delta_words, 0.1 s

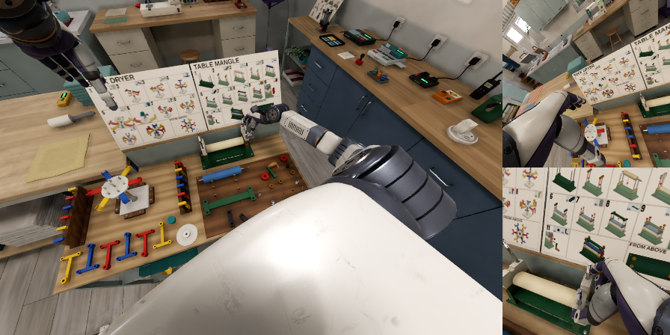R -31 617 622, -50 85 -17, -32 0 95, 48, tips 15 6 125, 15 92 126, 6 45 63, -10 42 56, -22 42 51. L -317 214 334, 0 100 0, 63 0 -78, 96, tips 15 12 123, 21 -106 124, 4 -106 125, -13 -107 122, -28 -104 102. Base. Head -39 57. Camera 782, 0 84 54, 100 0 0

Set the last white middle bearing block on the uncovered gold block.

R down 30 tipaway 0 close 15t501514499i501485501m500500500r500500500l501500500 L right 0 B500500500 E500500
